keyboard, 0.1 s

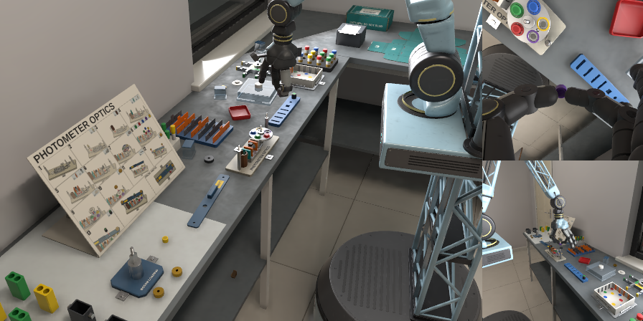R 116 726 1431, -2 100 6, -26 -7 96, 8, tips 0 -18 158, 30 95 176, 0 13 161, -30 95 176. Base. Camera 888, -1 58 82, 100 1 0

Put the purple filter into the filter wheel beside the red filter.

> a8 f1 s12 q6 x8
